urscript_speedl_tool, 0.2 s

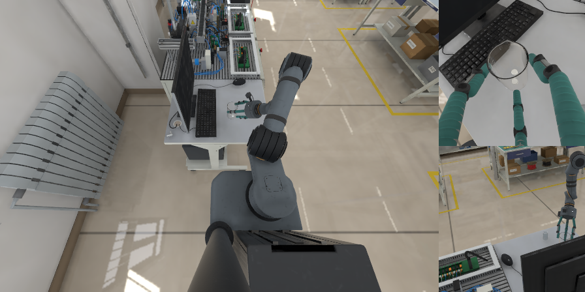R 99 779 630, -59 65 47, 28 -38 88, 82. Camera 887, 0 90 43, 100 0 0

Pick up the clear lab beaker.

speedl(in_tool([0.094, 0.053, -0.091, 0.00, 0.00, 0.00]), a=5)
rq_move(108)
